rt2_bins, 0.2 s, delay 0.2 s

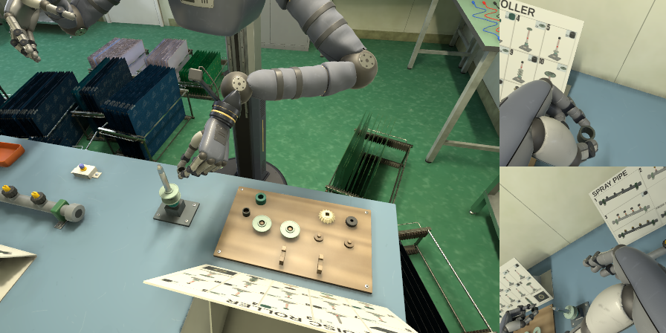R 510 -100 436, -1 90 -44, 93 -15 -33, 96, tips 15 -12 123, 21 106 124, 4 106 125, -13 107 122, -28 104 102. L 549 247 206, 53 -53 -66, -71 -71 0, 8, tips 15 -28 124, 16 -58 126, 7 -45 63, -10 -42 56, -22 -42 51. Base. Camera 840 617 676, -57 -38 -73, -51 86 -4

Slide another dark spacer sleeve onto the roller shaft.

0 128 128 128 128 128 128 0 128 128 128 128 128 128 128 128 128 128 128 128 128 128 128 127 105 127 128 128 128 255 128 128 128 128 128 128 128 128 128 128 128 128 128 128 128 128 128 128
